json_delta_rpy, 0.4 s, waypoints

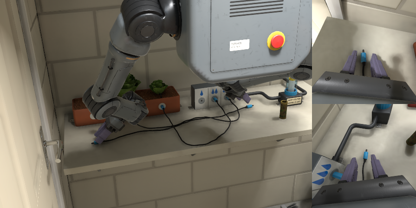R 573 -299 61, 31 -65 -70, -90 -43 0, 38. L 469 391 30, 2 72 -69, 100 -2 0, 38. Base. Camera -895 410 785, 89 -18 -42, -22 -97 -5

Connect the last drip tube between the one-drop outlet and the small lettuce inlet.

{"right": {"position": {"x": 1.7, "y": -28.9, "z": -38.9}, "rotation": {"roll": 0.5, "pitch": 0.5, "yaw": -0.5}}, "left": {"position": {"x": -1.0, "y": 0.0, "z": -11.2}}}
